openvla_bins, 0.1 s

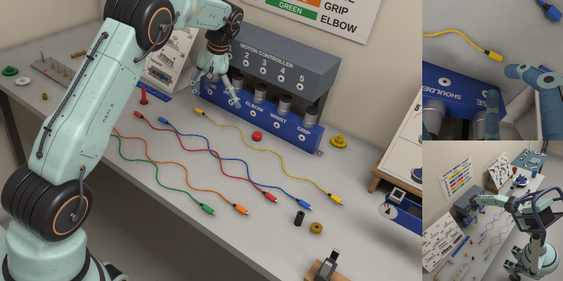R -16 -152 1186, -21 69 69, -76 -56 32, 97, tips 0 -117 122, 23 13 146, -23 13 146. Base. Camera 729, 8 -77 -64

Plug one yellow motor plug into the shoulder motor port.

128 130 130 128 128 128 175 128 128 128 128 128 128 128 128 128 128 128 128
